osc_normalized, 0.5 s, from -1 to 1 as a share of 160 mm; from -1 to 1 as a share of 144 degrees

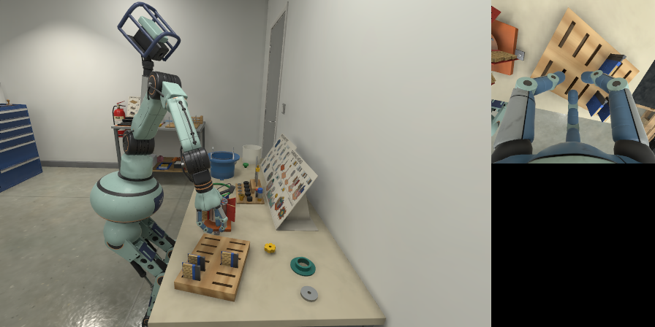R 368 -420 125, 26 -1 -97, -16 -99 -3, 30, tips 0 -23 147, 19 12 147, -20 11 146. Base. Camera 407 -1137 612, 7 94 -33, 100 -6 5

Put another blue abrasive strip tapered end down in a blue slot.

[0.186, -0.457, -0.137, -0.006, 0.002, -0.033, 0.58, 0.000, 0.000, 0.000, 0.000, 0.000, 0.000, 0.000, 0.000, 0.000, 0.000, 0.000, 0.000]
